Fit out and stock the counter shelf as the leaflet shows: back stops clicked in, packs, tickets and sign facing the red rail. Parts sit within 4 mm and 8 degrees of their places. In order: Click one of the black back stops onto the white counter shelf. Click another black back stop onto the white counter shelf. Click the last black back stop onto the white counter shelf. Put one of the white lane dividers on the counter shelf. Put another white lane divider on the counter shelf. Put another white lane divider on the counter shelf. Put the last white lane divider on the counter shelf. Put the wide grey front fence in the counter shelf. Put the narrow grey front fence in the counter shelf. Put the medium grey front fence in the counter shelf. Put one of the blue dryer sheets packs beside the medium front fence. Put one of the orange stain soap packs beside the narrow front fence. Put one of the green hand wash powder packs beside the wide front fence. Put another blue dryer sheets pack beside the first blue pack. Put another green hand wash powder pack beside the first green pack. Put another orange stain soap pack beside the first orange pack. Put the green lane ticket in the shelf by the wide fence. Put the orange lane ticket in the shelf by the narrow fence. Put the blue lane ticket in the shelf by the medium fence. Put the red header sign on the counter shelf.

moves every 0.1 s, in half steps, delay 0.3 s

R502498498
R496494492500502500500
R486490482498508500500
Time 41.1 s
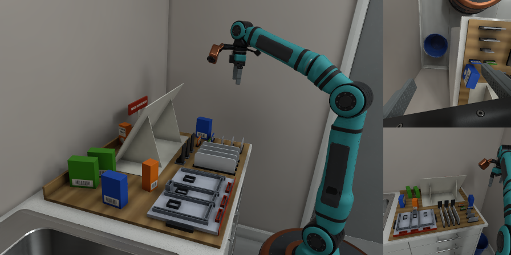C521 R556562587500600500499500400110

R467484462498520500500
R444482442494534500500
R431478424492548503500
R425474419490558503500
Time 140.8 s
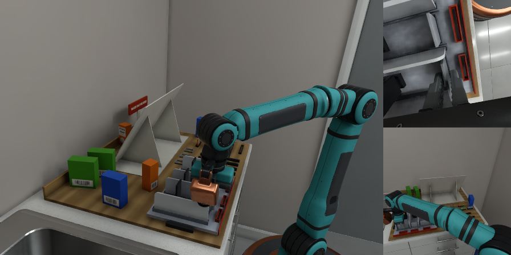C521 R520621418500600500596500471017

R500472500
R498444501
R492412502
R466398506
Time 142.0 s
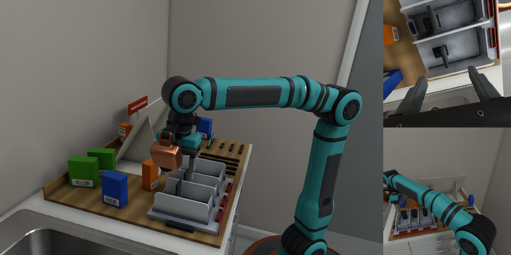C521 R489599421501600500594499467090

R376500529501504502500
R392496530501504502500
R410494528
R436496523501502502500
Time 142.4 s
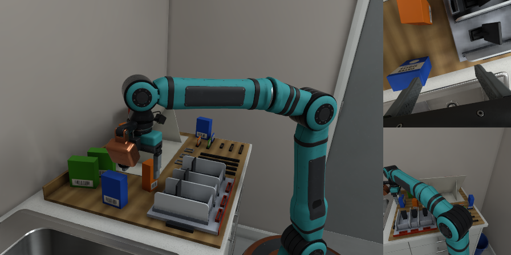C521 R464600425501600500593499464090

R462500517
R483502511
R493500505
hold
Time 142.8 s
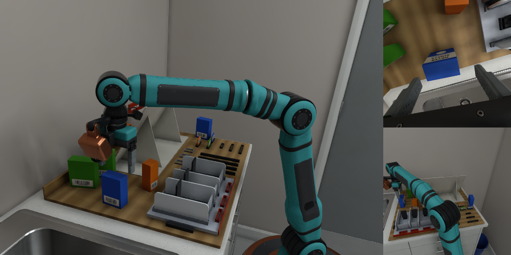C521 R450600429500600500593500463090

hold
hold
hold
hold
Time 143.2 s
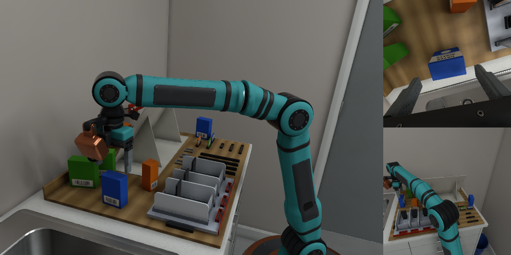C521 R449600430500600501593500463090

R503498503
hold
R503496503
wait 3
R503506503
R503518503
R503532503
R503542501498502501500
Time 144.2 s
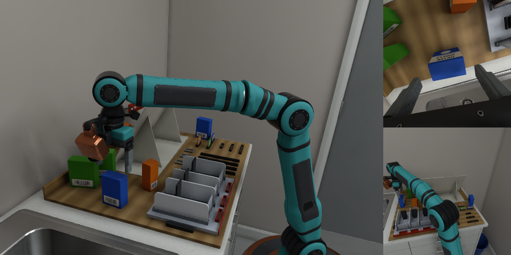C521 R449600430500600501593500463090

R503544501
R503538501500500500483
R501526502
R501514502
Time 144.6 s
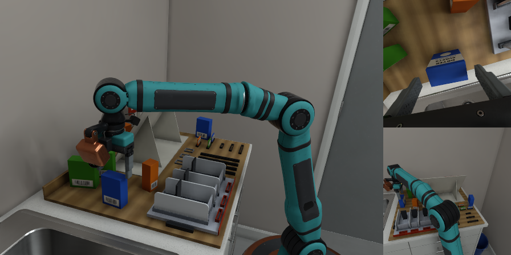C521 R449608430500600500592500462090

R501506502
R503500501
hold
hold
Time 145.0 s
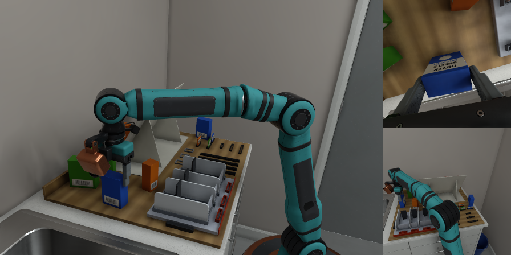C521 R449612430500600500593500462073

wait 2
R503496501498500501497
R503496501498500501496
hold
R501498502500500500497
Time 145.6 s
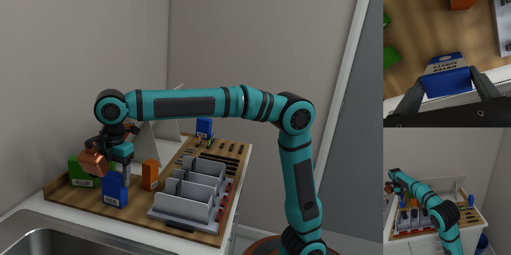C521 R449612430500600500593500462072

hold
hold
R503490501500502500500
R503476501500504500500
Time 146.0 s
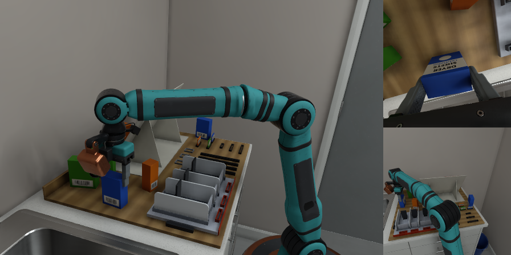C521 R449612430500600500593500462067

R509448501500512500500
R518420497500526500500
R538406492500540500500
R562410485500552500500
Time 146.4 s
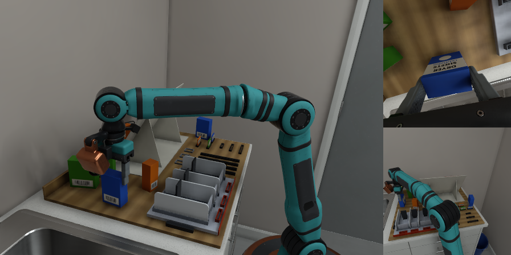C521 R449608430500600500591500459067

R584428480500560500500
R595452478500564500500
R600468477500566500500
R601474481500568500500
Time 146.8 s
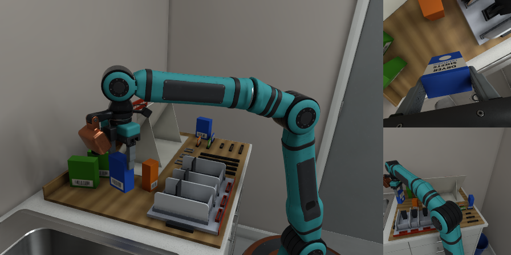C521 R459592427500600500574500433067

R601470484500568500500
R600466490500568500500
R601466493500566500500
R606474496500566500500
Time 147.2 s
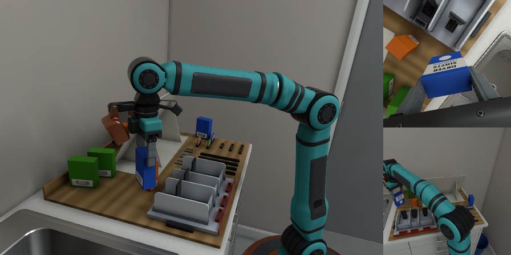C521 R478587423500600500539500408067

R606488497500562500500
R605506495500556500500
R594520493500544498500
R578528495500534498500
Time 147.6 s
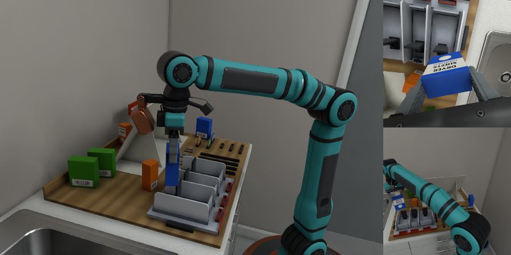C521 R499583422500600500492500400067

R554528496500522498500
R533524498498512500500
R516514499
hold
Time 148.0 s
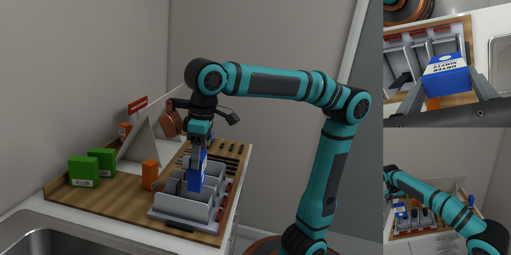C521 R512588420500600500472500404067

R502500501500500500500
hold
hold
hold
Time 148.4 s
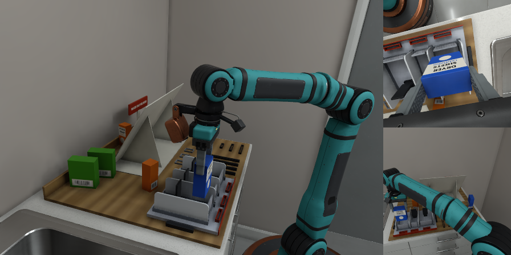C521 R513590420500600500471500404067

R502510501
R502528501
R502550501
R502564501
R502566501
R502560501
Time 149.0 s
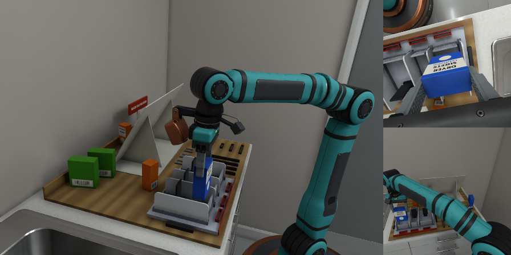C521 R513594420500600500471500404067

R502542501
R502526501
R502510501
hold
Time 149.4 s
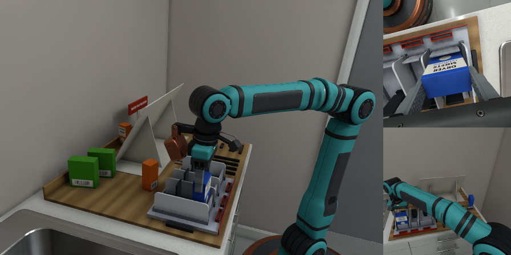C521 R513606420500600500471500404067

hold
R501500502500500500508
hold
hold
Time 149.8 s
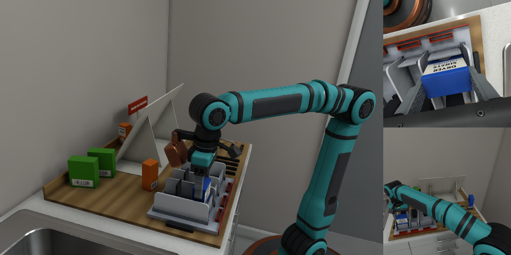C521 R514608420500600500471500404067

hold
R502488499
R502472499
R500442500500498500500
R495408504500492500500
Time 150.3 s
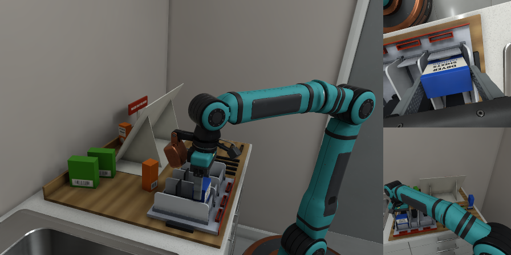C521 R513609420500600500471500404075

R478396509499478498500
R452410514501458496500
R428448524500442492483
R416488534501432492500
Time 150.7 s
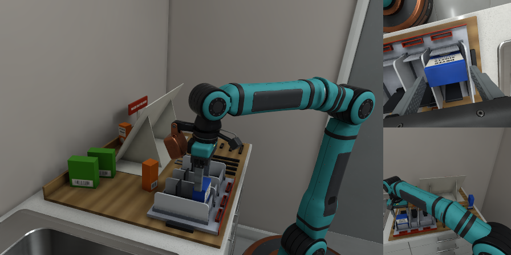C521 R512596420500600500474500403075

R419518547502426492500
R427532554502424492500
R434536561503424492500
R437534568502424492500
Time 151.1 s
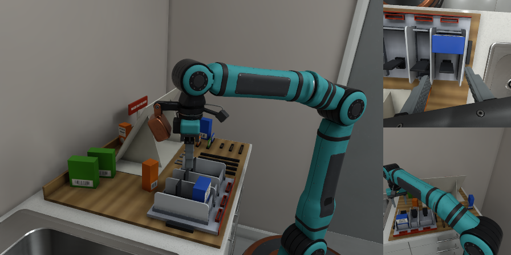C521 R499588425505600501511500401058

R439532576505428494500
R439526580506432494500
R442518574505442497500
R447508566503454497500
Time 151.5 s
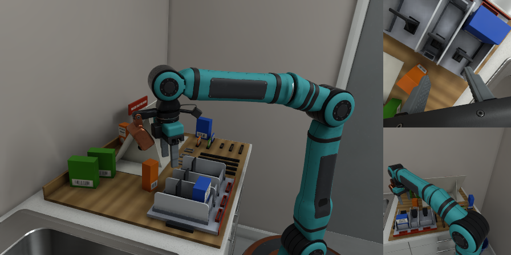C521 R486595437508599506557500418058

R459504550503468497500
R472504533502482499500
R486504519503492501500
hold
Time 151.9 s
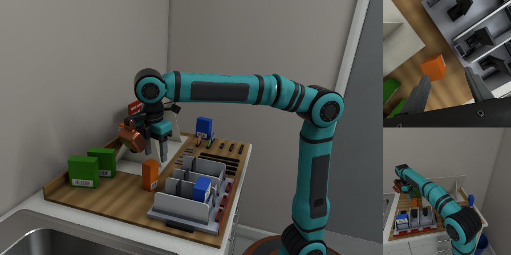C521 R474599451508599511584499445058

hold
hold
R502508499
R503518498
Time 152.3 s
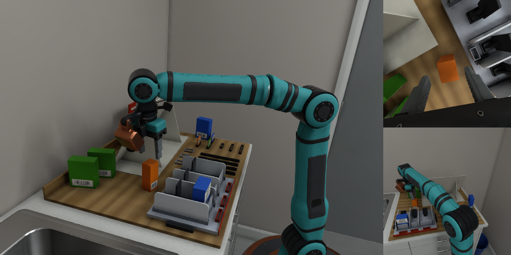C521 R472600453508599513586500448058

R503534498
R503544501
R501546502
R501540502500498500483
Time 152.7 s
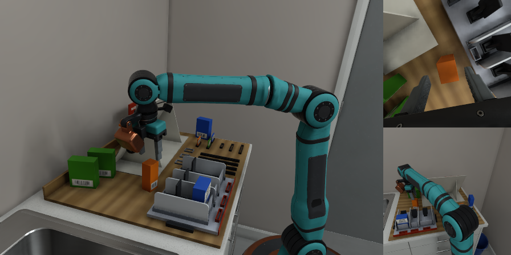C521 R472602453508599513585500448058

R503526501
R503516501
hold
hold
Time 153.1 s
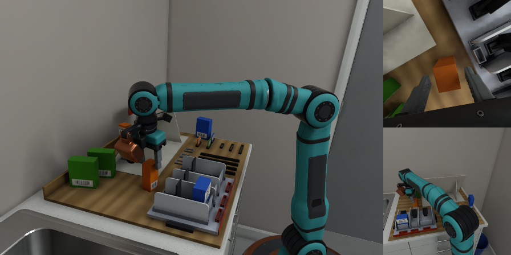C521 R472610453508599513586500449041

hold
R503498501500500500497
R503498501500500500496
hold
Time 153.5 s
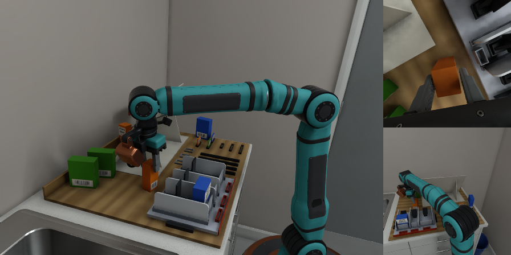C521 R472612453508599513586500449041

R503498501498500501497
hold
hold
R500496500500502500500
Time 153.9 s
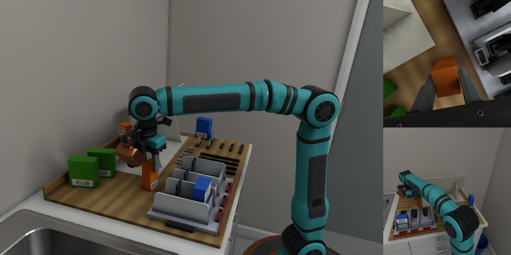C521 R472612453508599513586500449036

R500482500500504500500
R503466501500512500500
R510442496500530500500
R515426493500550500500
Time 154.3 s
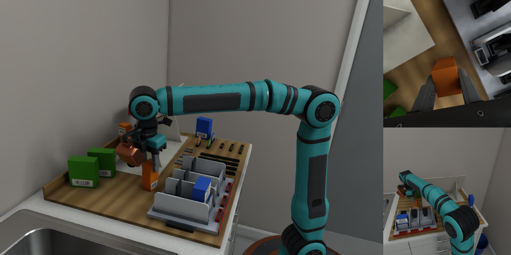C521 R472611453508599513585500447036

R523424488500566500500
R531430484500574500500
R539442478500576500500
R543450477500576500500
